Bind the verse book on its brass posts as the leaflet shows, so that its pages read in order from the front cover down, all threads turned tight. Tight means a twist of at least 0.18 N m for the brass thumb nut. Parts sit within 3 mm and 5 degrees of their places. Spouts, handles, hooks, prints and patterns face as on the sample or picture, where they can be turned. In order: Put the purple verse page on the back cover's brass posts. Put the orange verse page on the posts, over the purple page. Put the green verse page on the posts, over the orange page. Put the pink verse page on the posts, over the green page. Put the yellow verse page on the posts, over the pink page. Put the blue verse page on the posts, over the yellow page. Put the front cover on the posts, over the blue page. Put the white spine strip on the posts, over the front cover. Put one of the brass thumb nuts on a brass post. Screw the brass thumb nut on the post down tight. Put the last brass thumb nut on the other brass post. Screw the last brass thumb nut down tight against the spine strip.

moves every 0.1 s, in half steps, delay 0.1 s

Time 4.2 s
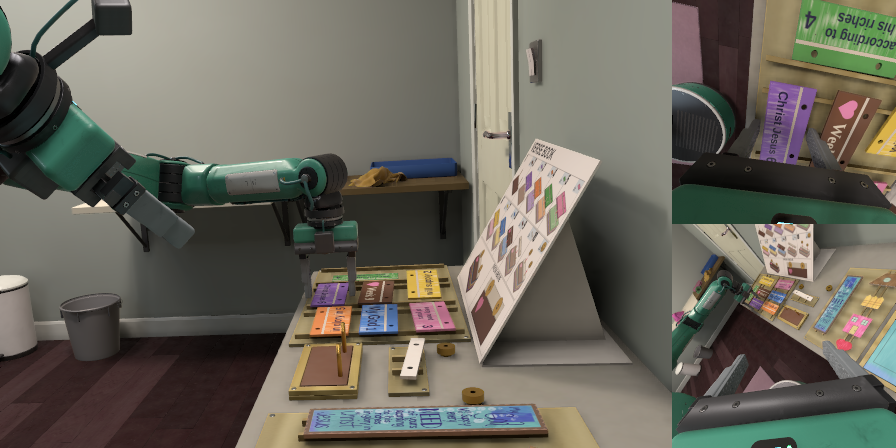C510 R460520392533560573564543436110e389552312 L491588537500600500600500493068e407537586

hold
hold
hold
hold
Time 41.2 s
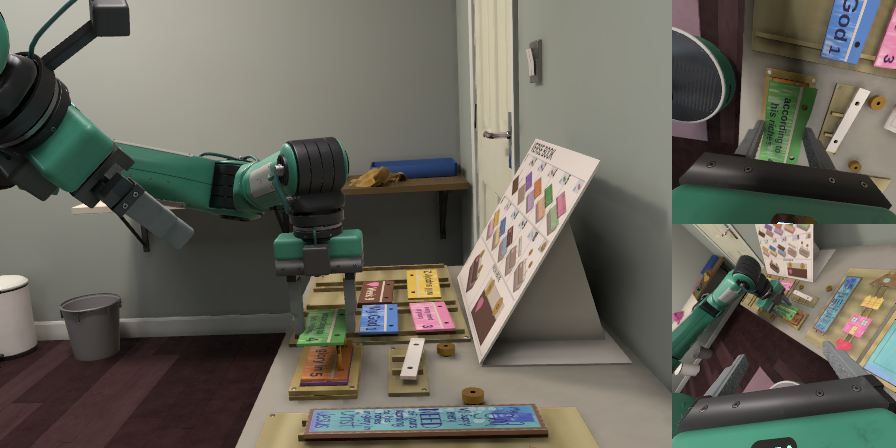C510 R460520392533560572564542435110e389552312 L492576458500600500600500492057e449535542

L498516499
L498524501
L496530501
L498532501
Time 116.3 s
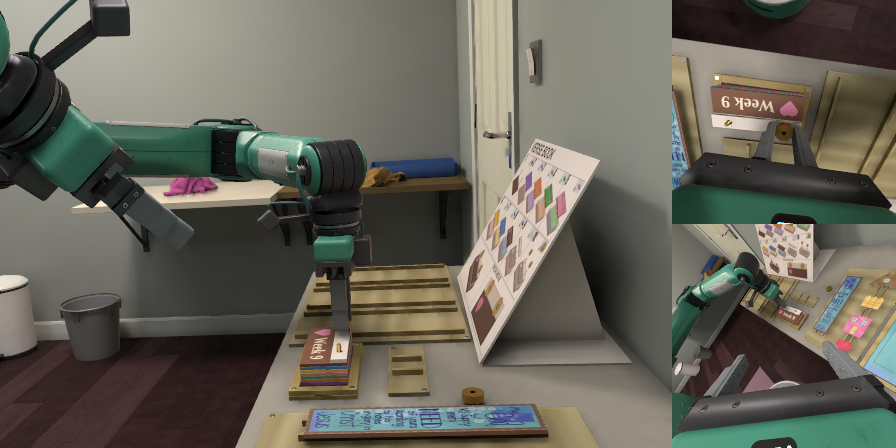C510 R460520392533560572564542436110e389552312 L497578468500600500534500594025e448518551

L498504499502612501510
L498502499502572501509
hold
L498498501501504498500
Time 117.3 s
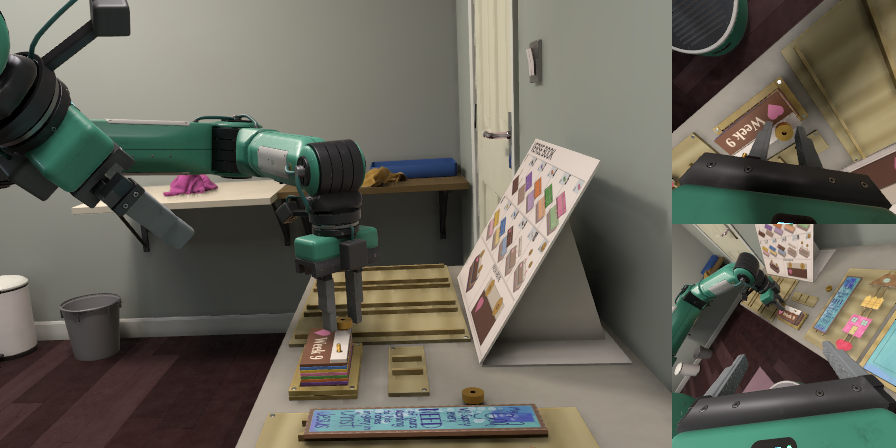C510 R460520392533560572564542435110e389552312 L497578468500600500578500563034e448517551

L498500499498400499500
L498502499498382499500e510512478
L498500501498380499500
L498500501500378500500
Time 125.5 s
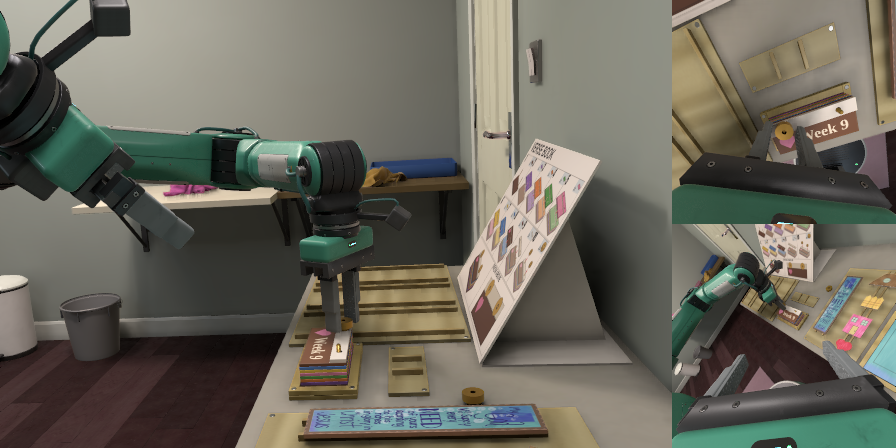C510 R460520392533560572564542436110e389552312 L497578468500600500461500408034e447523551

L498500501500382500500
L496502501500382500500
L498502499500382500500
L498500499501388498480e511510474
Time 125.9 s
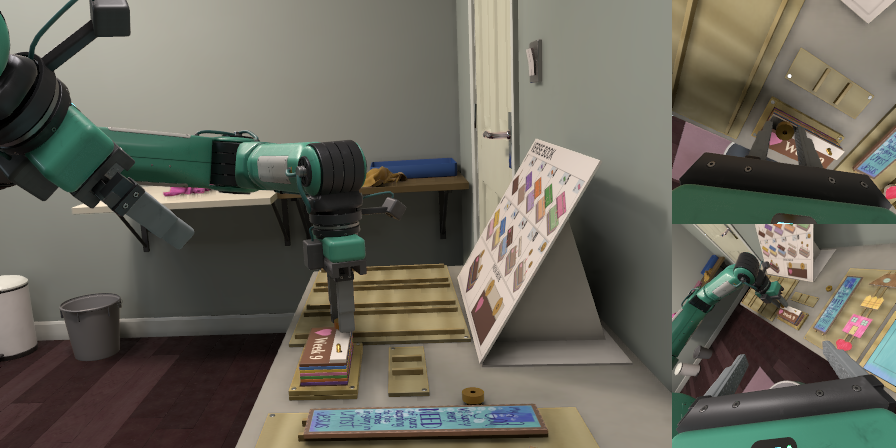C510 R460520392533560572564542435110e389552312 L497578468500600500546500411034e447525550

L496500499501430498500
L496500501500474500500
hold
L498500499500508500500
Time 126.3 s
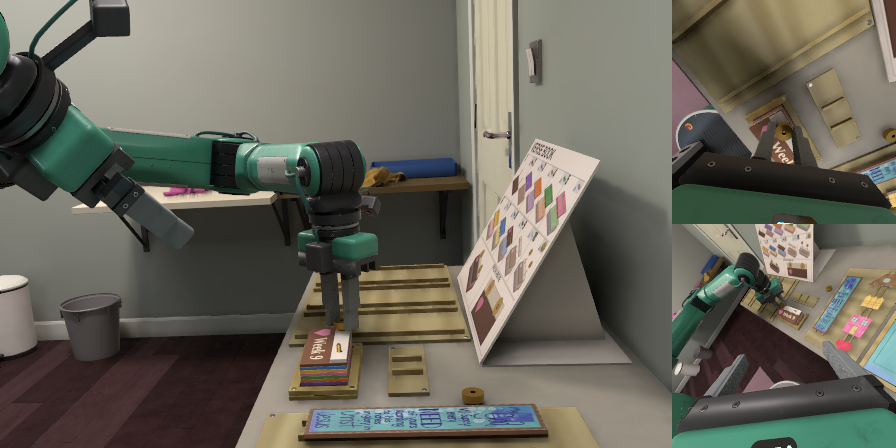C510 R460520392533560572564542435110e389552312 L497578468500600500572500430025e447525550

L498502499500546500500
L498502499500586500500
L498502499500604500500
L498502499500608500500
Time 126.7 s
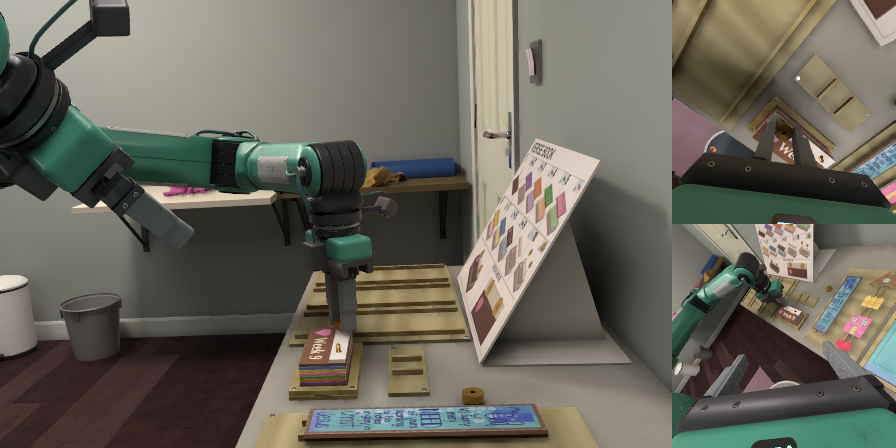C510 R460520392533560572564542435110e389552312 L497578468500600500527500404025e447524550

L498502501500610500500
L498504501500610500500
L498504501500610500500
L498502499501610498500
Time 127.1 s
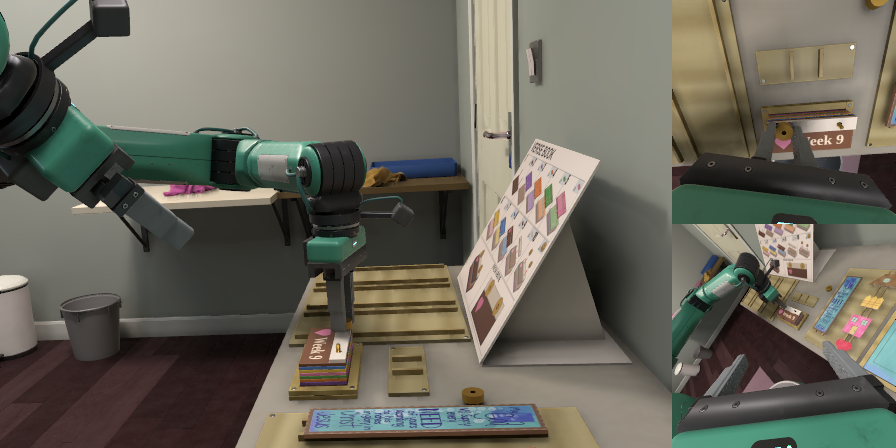C510 R460520392533560572564542435110e389552312 L497578468500600500458500409025e447523551

L498502499502610499500
L498504499502610501500e513496477
L496504501502610501500
L496504501502610499500
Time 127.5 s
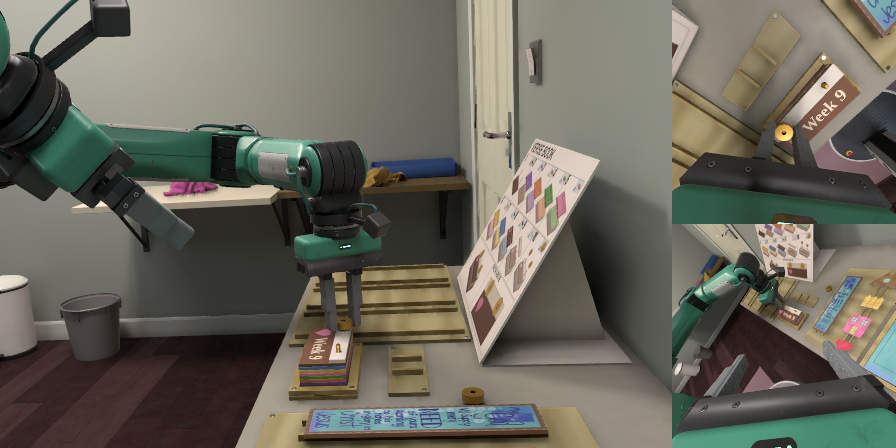C510 R460520392533560572564542435110e389552312 L498578468500600500405500468025e448521551

L496504501502610499500
L498504501500610500500
L498504501500610500500
L496504501500612500500
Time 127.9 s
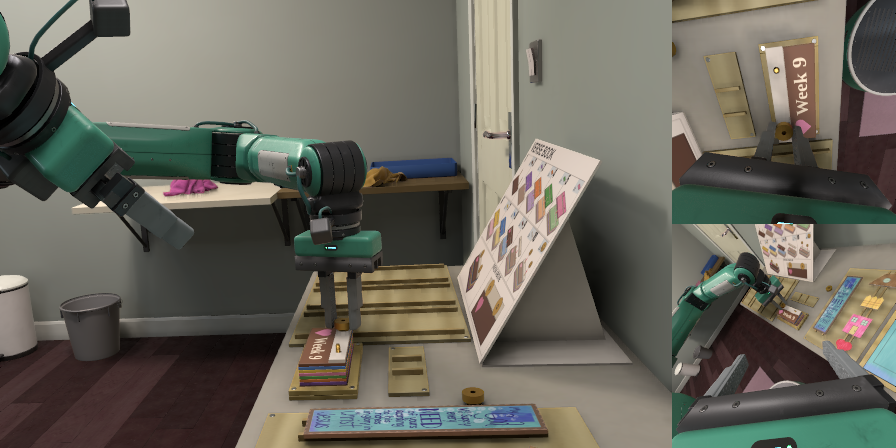C510 R460520392533560572564542436110e389552312 L498578468500600500416500555025e448520551

L496504501502612499500
L496504501502612499500
L496504501502612501500
L496504501499604502500e513498477
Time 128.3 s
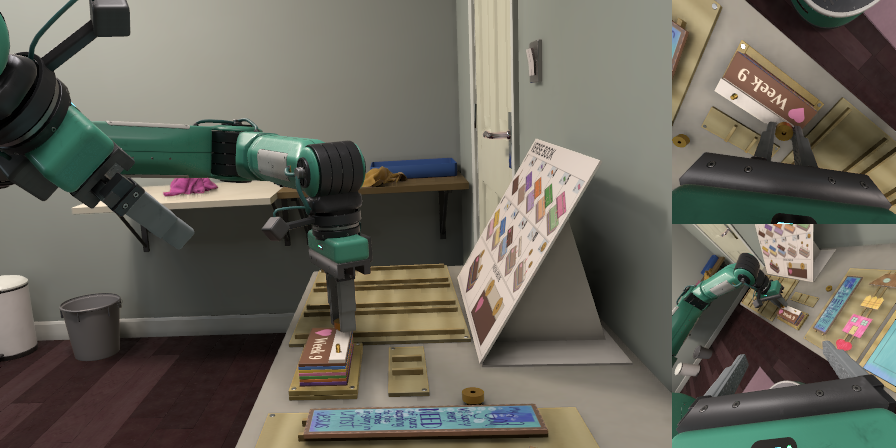C510 R460520392533560572564542435110e389552312 L497578468501600500472500596025e448519551

L498502501500566500500
L498502501500526500500
hold
hold
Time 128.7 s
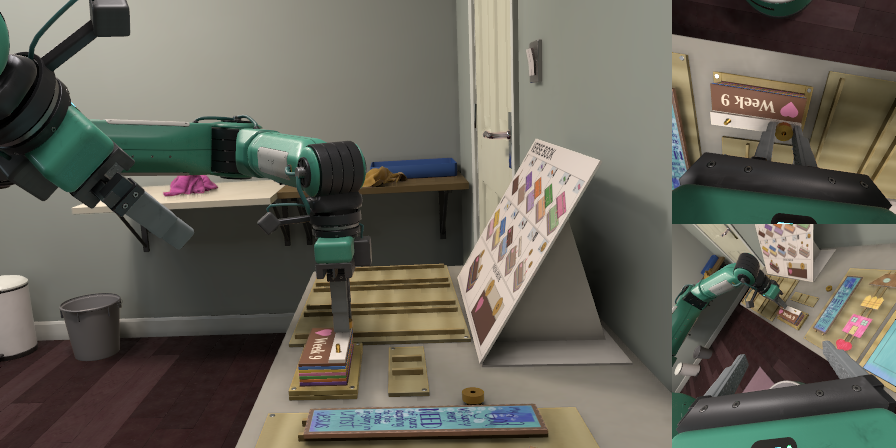C510 R460520392533560572564542435110e389552312 L497578468500600500511500599025e448517551

L498502501502502501510
hold
hold
L496500499
L496498499
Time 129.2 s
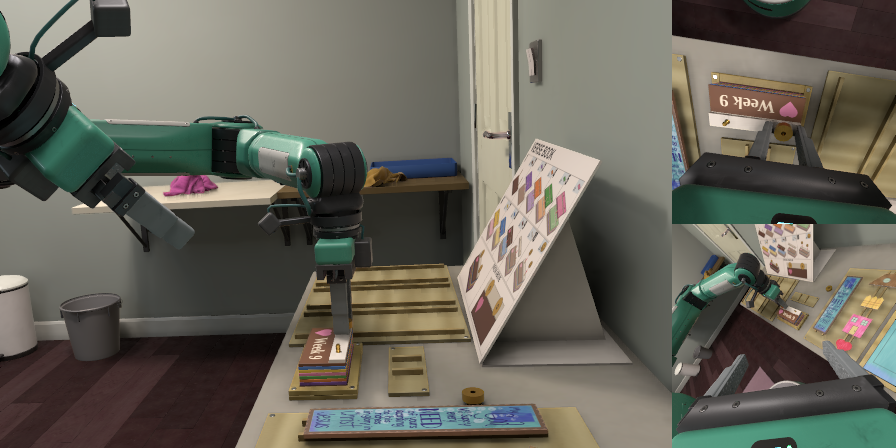C510 R460520392533560572564542435110e389552312 L497579468500600500511500599035e448517551

L498484499
L504470495497496495500
L529466477491474481500
L558472456486448467500
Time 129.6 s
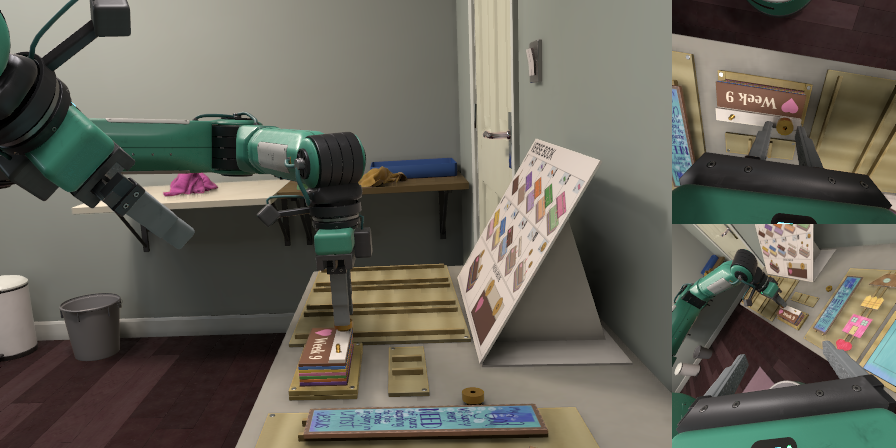C510 R460520392533560572564542436110e389552312 L499575467503600499508501600035e448516551

L574480442481434465500
L579486435475430472503
L576492436473426486500
L572496437475426499500
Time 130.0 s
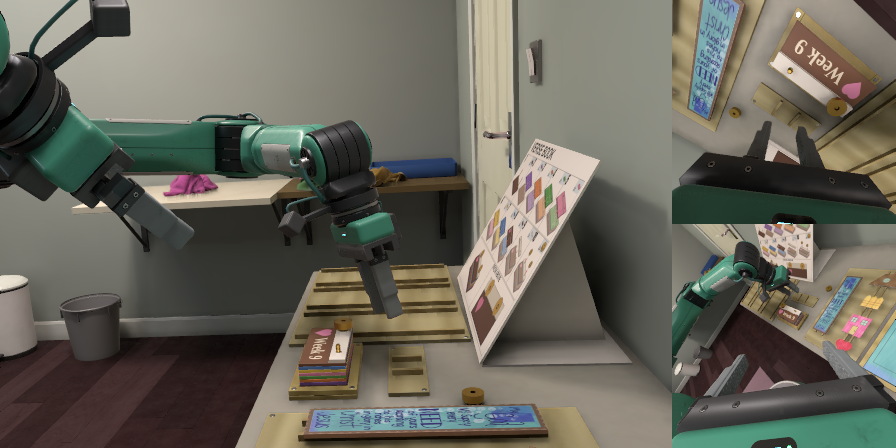C510 R460520392533560572564542435110e389552312 L517570453527596491456520588038e453517541

L563500439480426513500
L552502440485426523500
L540506445492424527500
L530514446496426530500
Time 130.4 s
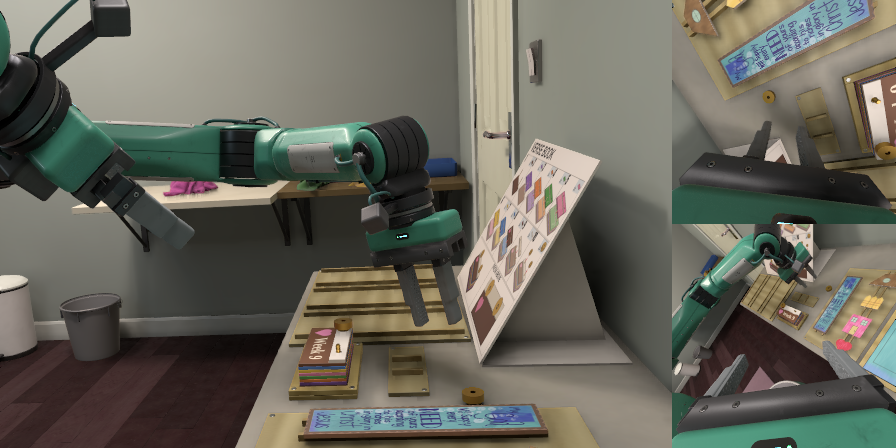C510 R460520392533560572564542435110e389552312 L530571441517598494414518549038e459518519

L521524454499432527500
L512534458504442524500
L499538466503460518500
L489538478502482509500
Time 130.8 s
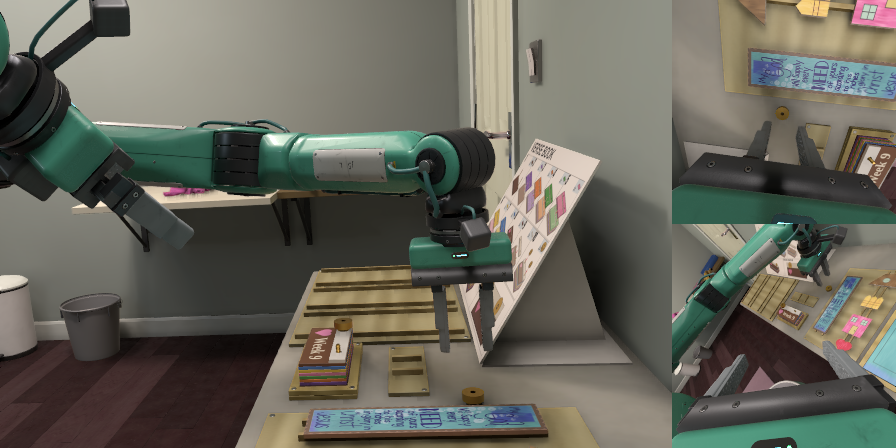C510 R460520392533560572564542436110e389552312 L534577431501600500400501509038e460519495

L489528495
hold
L484498489
hold
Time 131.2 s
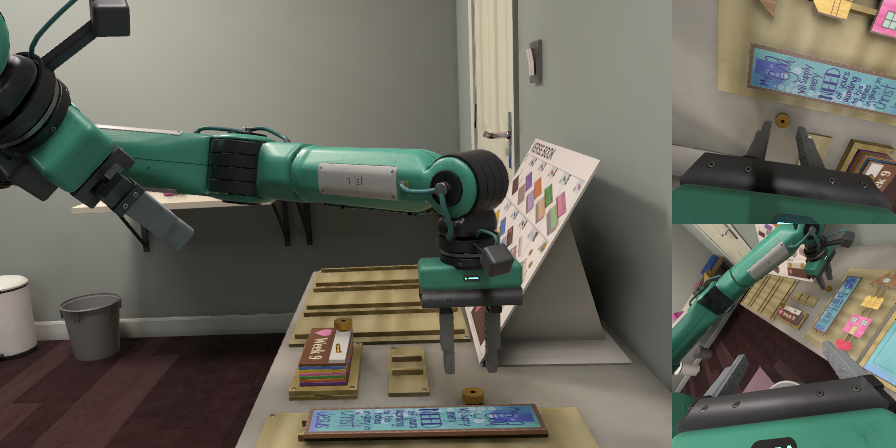C510 R460520392533560572564542436110e389552312 L535581432499600500400499505038e460520494

hold
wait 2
L482494484
hold
hold
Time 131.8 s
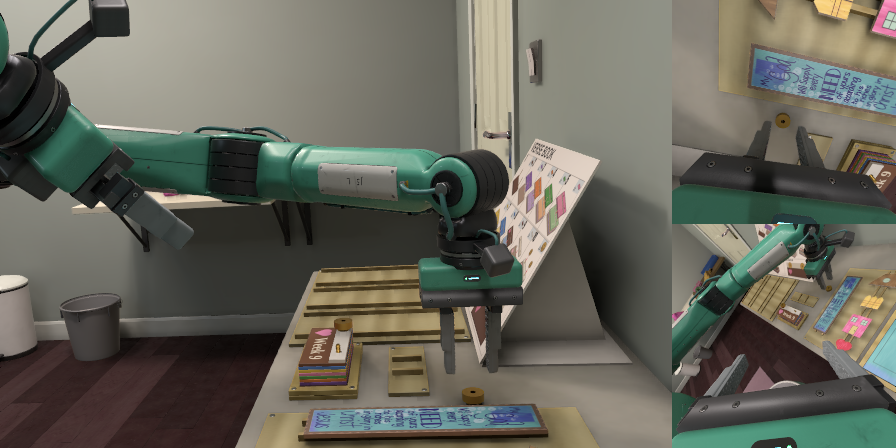C510 R460520392533560573564542436110e389552312 L535581432499600501400499505038e460520493

hold
L481504486
L483514487
L483526487
L482530484497506497500
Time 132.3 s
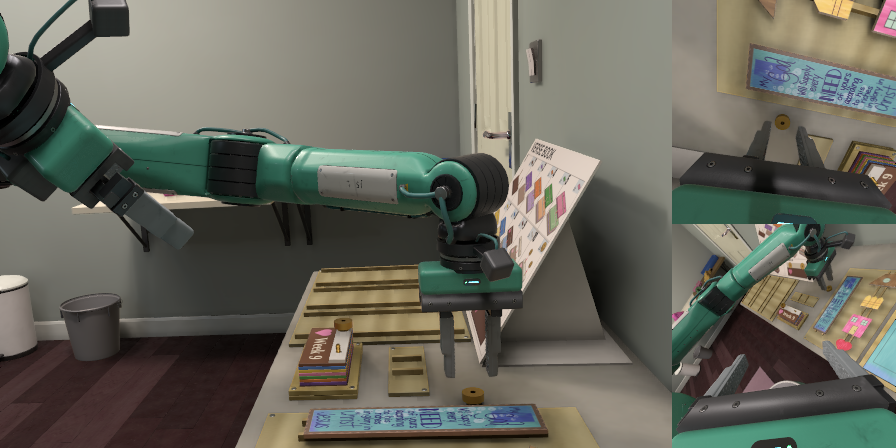C510 R460520392533560573564542436110e389552312 L535583432499600501400499505038e460521493

L480528484
L482518484
L482508484
hold
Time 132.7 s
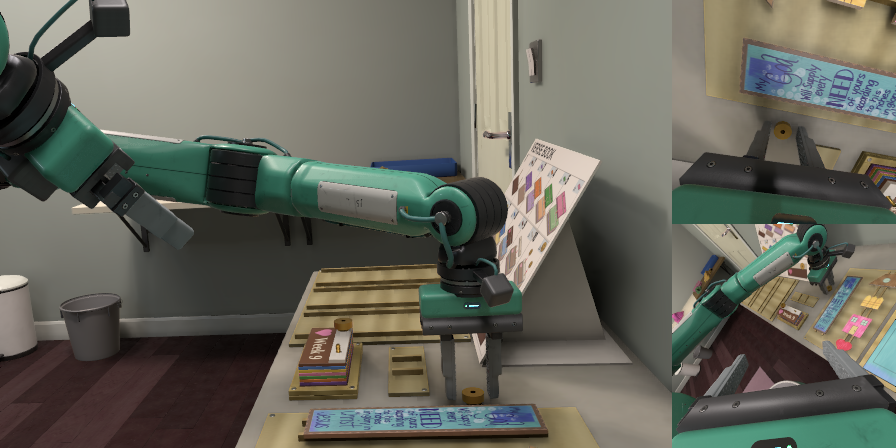C510 R460520392533560573564542436110e389552312 L535590432500600500400500504038e459525492

hold
L482494484498506499479
hold
hold
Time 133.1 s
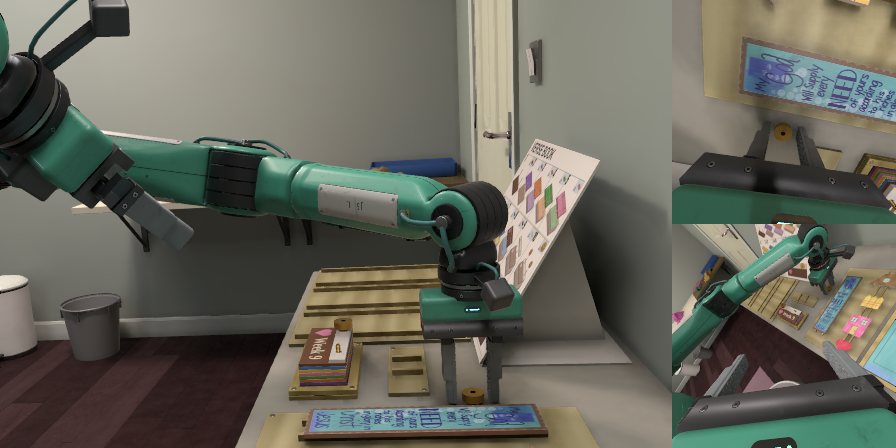C510 R460520392533560573564542436110e389552312 L535590432500600500400500504032e459525492

hold
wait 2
L480478484
L479458486
L480428488499502498500
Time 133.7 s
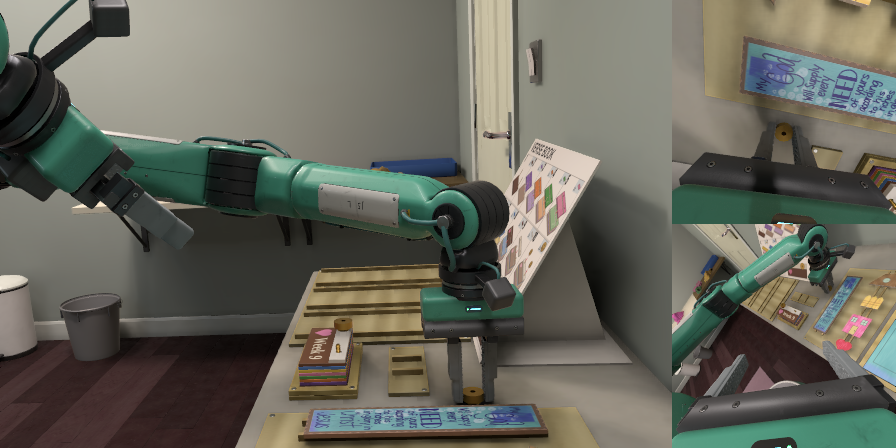C510 R460520392533560573564542436110e389552312 L536589432500600500400500504025e459524492

L479406494497496495500
L470400504494480490500
L456410508492464485500
L441440519486446482500
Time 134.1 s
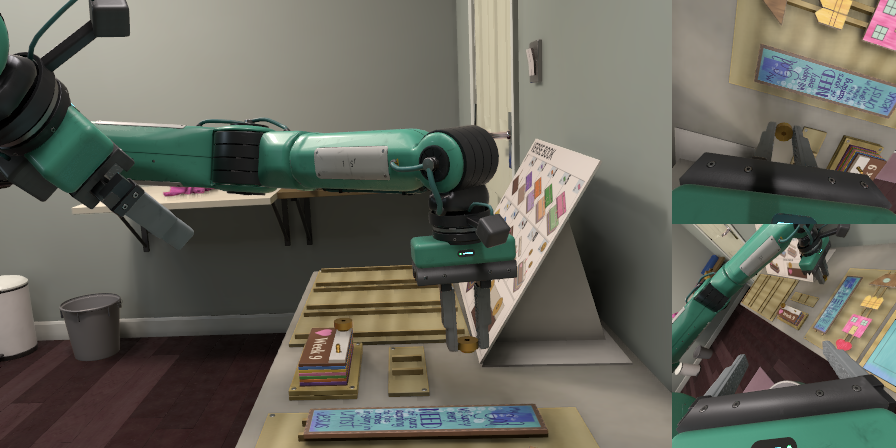C510 R460520392533560573564542436110e389552312 L534572433504600498400504495025e461517501

L432472529484432483500
L426492533482424491500
L425498531482422499500
L425504531487422509500
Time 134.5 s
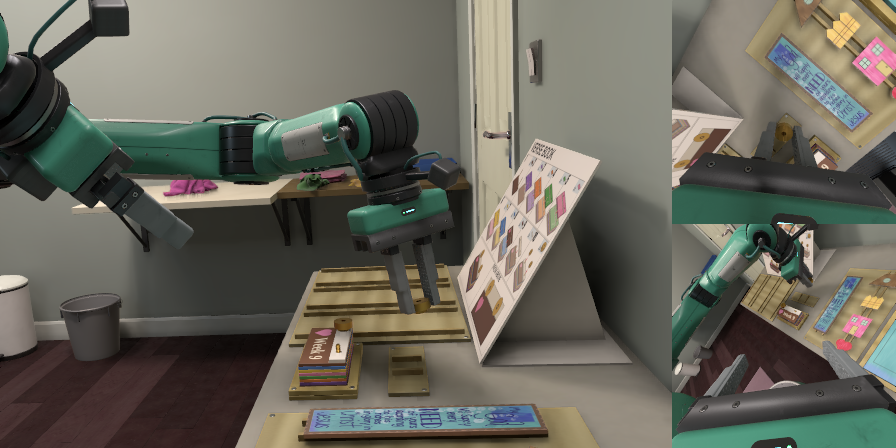C510 R460520392533560573564542436110e389552312 L518563439519598493418511444025e457518527

L425508531493424517500
L425512529498424522500
L428514528501428527500
L444516522504442524500
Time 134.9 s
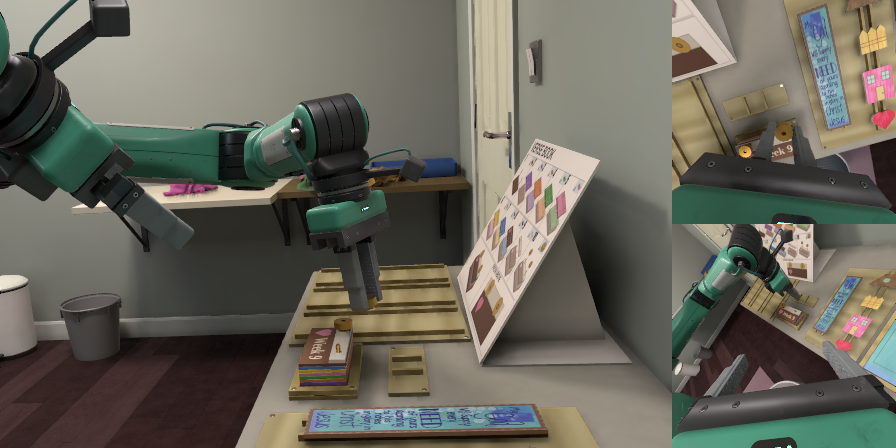C510 R460520392533560573564542436110e389552312 L504563444512599496453502412025e456521532

L463514514504462516500e502528480
L479510507504480509500e506520473
hold
L496502501
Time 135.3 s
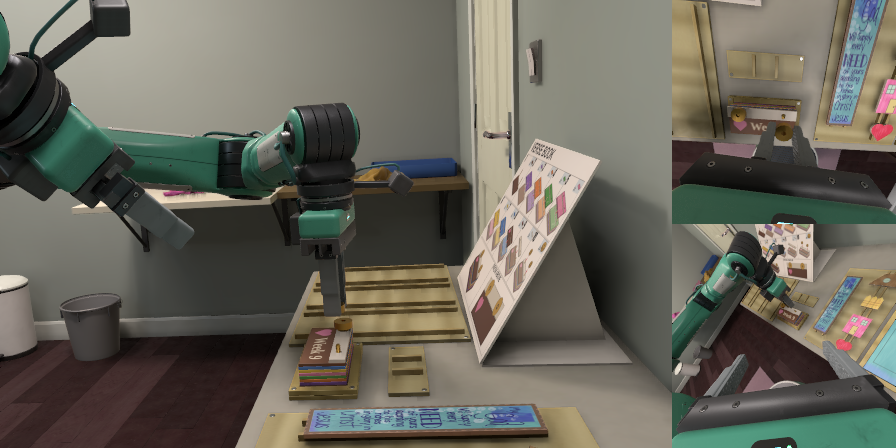C510 R460520392533560572564542435110e389552312 L496566448500600500483500401025e455524533

hold
L498502501
L498514499
L498528499
